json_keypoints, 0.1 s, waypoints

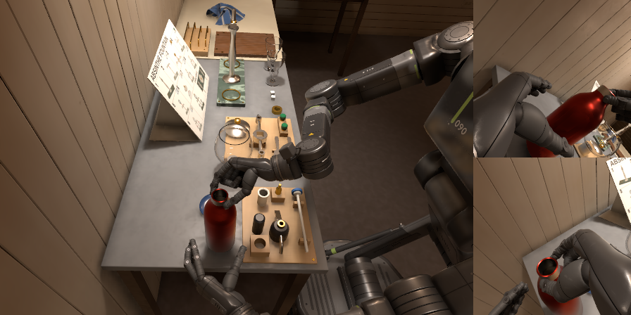R 581 15 206, 63 50 -60, 64 -77 3, 18, tips 15 24 124, 15 69 125, 6 45 63, -10 43 56, -22 42 51. L 590 96 119, -9 -100 0, -99 9 -12, 96, tips 15 12 123, 21 -106 124, 4 -106 125, -13 -107 122, -28 -104 102. Base. Camera 590 401 762, -7 -67 -74, -100 5 4
{"right": {"points": [505.9, -44.8, 277.8, 568.8, 29.8, 205.4, 593.2, 0.6, 206.5], "thumb": [15.1, 23.8, 124.2], "index": [15.1, 69.1, 124.8], "middle": [6.3, 44.6, 62.6], "ring": [-10.0, 43.1, 55.5], "little": [-21.8, 41.8, 50.6]}, "left": {"points": [600.5, 215.8, 118.8, 532.7, 101.3, 111.7, 647.4, 91.2, 125.9], "thumb": [15.0, 12.0, 123.1], "index": [21.1, -105.7, 124.2], "middle": [4.0, -106.2, 125.3], "ring": [-12.5, -106.9, 121.5], "little": [-28.1, -104.4, 102.2]}, "base": [0.0, 0.0, 0.000]}

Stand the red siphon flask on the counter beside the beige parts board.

{"right": {"points": [504.1, -45.4, 267.5, 573.6, 23.7, 197.4, 588.0, 6.4, 198.3], "thumb": [21.5, 65.2, 105.7], "index": [22.5, 29.2, 105.0], "middle": [6.3, 44.6, 62.5], "ring": [-10.1, 43.3, 55.4], "little": [-21.4, 41.7, 50.5]}, "left": {"points": [598.2, 175.8, 120.0, 530.4, 61.3, 112.1, 645.1, 51.2, 126.0]}, "base": [0.1, -0.2, 0.000]}
